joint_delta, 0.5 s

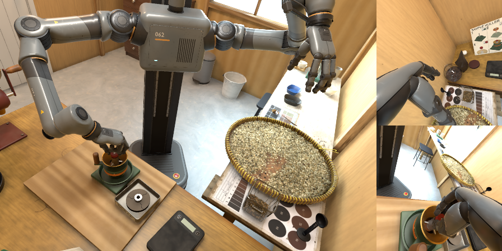R joints 47 84 -73 97 -50 60 83, 443 -247 888, -1 0 -100, -17 99 0, 13, tips 18 33 122, 25 57 122, 6 68 125, -14 43 56. L joints 55 86 -12 117 86 -96 43, 522 305 1282, 0 0 -100, -100 0 0, 96, tips 17 13 122, 29 -106 123, 6 -107 125, -18 -107 121. Torso joints 668. Base. Camera 1018 -178 1557, -71 24 -66, 19 97 16

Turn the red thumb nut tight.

R496502503500505485508487t501499500i500500500m500501500r500500500 L502497496498497500499500 B500500500
